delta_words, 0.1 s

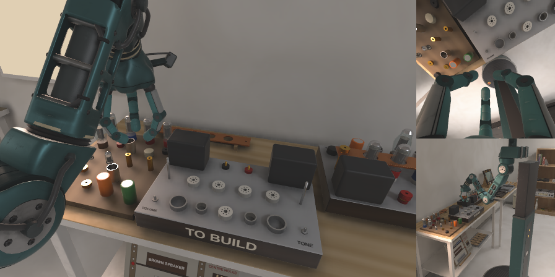R -133 241 414, 0 100 1, 24 1 -97, 33, tips 0 -25 153, 21 12 153, -21 12 153. Base. Camera 497, 1 52 85, 100 -2 0

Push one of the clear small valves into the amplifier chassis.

R right 2 down 2 away 5 tipaway 0 open 1i500500500m500500500 B535501530
